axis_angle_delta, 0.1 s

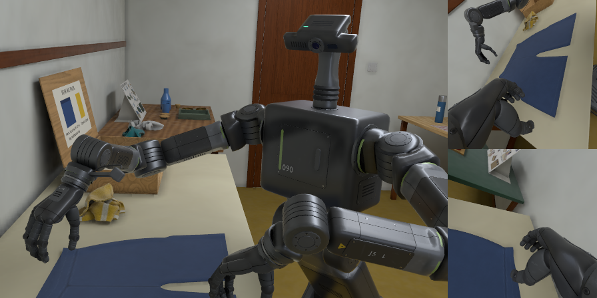R 620 -215 987, 3 0 -100, 97 25 3, 56, tips 15 12 125, 21 82 125, 4 82 125, -13 83 122, -28 85 109. L 447 173 983, 2 -2 -100, -14 99 -2, 56, tips 15 -12 124, 21 -82 126, 4 -82 126, -13 -83 121, -27 -85 109. Base. Camera 985 658 1447, -67 -70 -24, -73 68 5

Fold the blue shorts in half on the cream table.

right position: 1.6 0.3 -2.4; rotation: -0.20 0.28 0.94 1.6; gripper: 5.6; thumb: 0.0 0.0 0.0; index: 0.0 0.0 0.0; middle: 0.0 0.0 0.0; ring: 0.0 0.0 0.0; little: 0.0 0.1 -0.1
left position: -0.5 -0.5 -2.4; rotation: 0.04 0.04 -1.00 9.5; gripper: 5.5; thumb: 0.0 0.0 0.0; index: 0.0 0.0 0.0; middle: 0.0 0.0 0.0; ring: 0.0 0.0 0.0; little: 0.0 0.1 0.0
